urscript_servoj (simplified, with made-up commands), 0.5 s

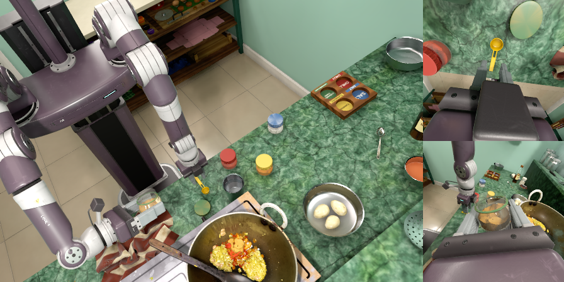R joints 2 60 45 31 -107 -85 -162, 536 3 286, -11 96 -27, 88 22 42, 63. L joints -2 55 44 76 -2 5 3, 402 175 50, 0 0 -100, -3 -100 0, 30. Torso joints 906. Base. Camera 1006 29 1050, -56 22 -80, 55 82 -16
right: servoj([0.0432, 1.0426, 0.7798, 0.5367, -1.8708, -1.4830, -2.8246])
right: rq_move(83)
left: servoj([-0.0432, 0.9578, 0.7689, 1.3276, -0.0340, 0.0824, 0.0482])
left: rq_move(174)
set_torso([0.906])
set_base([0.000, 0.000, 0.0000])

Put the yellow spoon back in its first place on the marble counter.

right: servoj([0.0431, 1.0410, 0.7807, 0.5377, -1.8713, -1.4830, -2.8247])
right: rq_move(106)
left: servoj([-0.0405, 1.0840, 0.7575, 1.2281, -0.0484, 0.0641, 0.0599])
set_base([0.000, 0.000, 0.0001])
